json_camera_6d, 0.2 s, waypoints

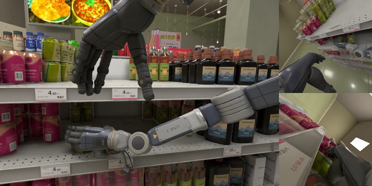R -210 157 595, -59 -11 80, -80 6 -59, 87, tips 15 -4 124, 21 98 126, 4 98 125, -13 98 122, -28 99 105. L -37 -5 274, -2 99 12, 85 8 -52, 96, tips 15 12 123, 21 -106 124, 4 -106 125, -13 -107 122, -28 -104 102. Camera 299, 2 -99 -13
{"right": {"position": [-0.210, 0.157, 0.595], "rotation": [-0.013, 0.992, 0.126, -0.804, 0.064, -0.591], "gripper": 0.087, "thumb": [0.015, -0.004, 0.124], "index": [0.021, 0.098, 0.126], "middle": [0.004, 0.098, 0.125], "ring": [-0.013, 0.098, 0.122], "little": [-0.028, 0.099, 0.105]}, "left": {"position": [-0.037, -0.005, 0.274], "rotation": [0.529, -0.096, 0.843, 0.848, 0.080, -0.523], "gripper": 0.096, "thumb": [0.015, 0.012, 0.123], "index": [0.021, -0.106, 0.124], "middle": [0.004, -0.106, 0.125], "ring": [-0.013, -0.107, 0.122], "little": [-0.028, -0.104, 0.102]}}

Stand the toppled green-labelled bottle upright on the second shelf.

{"right": {"position": [-0.206, 0.158, 0.589], "rotation": [-0.014, 0.991, 0.134, -0.809, 0.067, -0.583], "gripper": 0.088, "thumb": [0.014, -0.005, 0.124], "index": [0.021, 0.098, 0.126], "middle": [0.004, 0.098, 0.125], "ring": [-0.013, 0.099, 0.122], "little": [-0.028, 0.099, 0.105]}, "left": {"position": [-0.037, -0.005, 0.274], "rotation": [0.529, -0.095, 0.843, 0.848, 0.081, -0.523], "gripper": 0.096, "thumb": [0.015, 0.012, 0.123], "index": [0.021, -0.106, 0.124], "middle": [0.004, -0.106, 0.125], "ring": [-0.013, -0.107, 0.122], "little": [-0.028, -0.104, 0.102]}}
